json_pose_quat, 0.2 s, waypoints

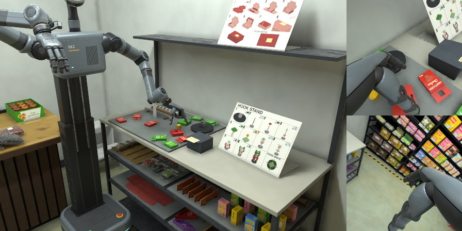R 524 -303 590, 0 0 -100, 100 0 0, 96, tips 17 -13 122, 29 106 123, 6 107 125, -18 107 121. L 418 461 110, 33 -17 -93, -39 -92 3, 64, tips 17 9 123, 28 -97 126, 6 -44 75, -13 -40 67. Base. Camera 1685 -734 806, -69 63 -35, 67 74 -1
{"right": {"position": [0.524, -0.303, 0.590], "rotation": [0.001, -0.707, -0.707, 0.000], "gripper": 0.096, "thumb": [0.017, -0.013, 0.122], "index": [0.029, 0.106, 0.123], "middle": [0.006, 0.107, 0.125], "ring": [-0.018, 0.107, 0.121]}, "left": {"position": [0.418, 0.461, 0.110], "rotation": [0.053, 0.963, -0.191, 0.181], "gripper": 0.064, "thumb": [0.017, 0.009, 0.123], "index": [0.028, -0.097, 0.126], "middle": [0.006, -0.044, 0.075], "ring": [-0.013, -0.040, 0.067]}, "base": [0.000, 0.000, 0.000]}

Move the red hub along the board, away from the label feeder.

{"right": {"position": [0.525, -0.303, 0.590]}, "left": {"position": [0.388, 0.470, 0.082], "rotation": [0.057, 0.966, -0.181, 0.173], "index": [0.029, -0.102, 0.125]}}
